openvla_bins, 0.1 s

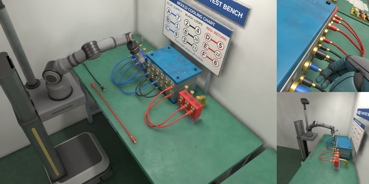R 37 -179 1616, 23 41 88, 42 78 -48, 28, tips 13 19 104, 20 59 106, 5 59 106. Base. Camera 1190, 0 -69 -72

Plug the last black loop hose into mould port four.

119 128 118 128 128 128 88 128 128 128 128 128 128 128 128 128 128 128 128
